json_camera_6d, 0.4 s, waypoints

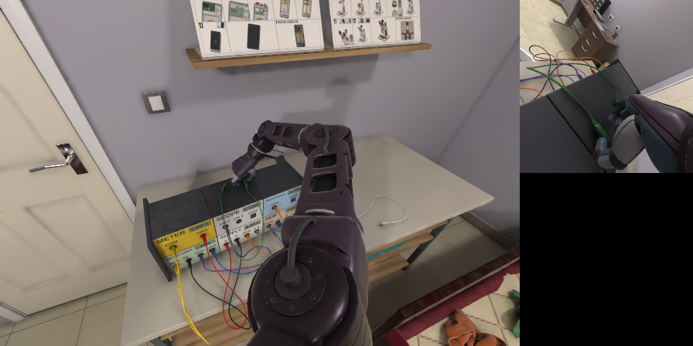R -59 36 735, -10 67 73, -83 35 -43, 15, tips 14 20 91, 14 59 91, 5 36 59, -8 34 52, -18 33 48. Base. Head -66 39. Camera 1501, 0 -78 -63
{"arm": {"position": [-0.059, 0.036, 0.735], "rotation": [0.552, 0.648, -0.524, -0.828, 0.354, -0.435], "gripper": 0.015, "thumb": [0.014, 0.020, 0.091], "index": [0.014, 0.059, 0.091], "middle": [0.005, 0.036, 0.059], "ring": [-0.008, 0.034, 0.052], "little": [-0.018, 0.033, 0.048]}, "base": [0.000, 0.000, 0.000], "head": [-1.159, 0.681]}

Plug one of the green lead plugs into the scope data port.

{"arm": {"position": [-0.058, 0.009, 0.712], "rotation": [0.551, 0.649, -0.524, -0.829, 0.353, -0.434], "gripper": 0.015, "thumb": [0.014, 0.020, 0.090], "index": [0.014, 0.059, 0.091], "middle": [0.005, 0.036, 0.062], "ring": [-0.008, 0.034, 0.055], "little": [-0.018, 0.033, 0.050]}, "base": [0.000, 0.000, 0.000], "head": [-1.159, 0.681]}
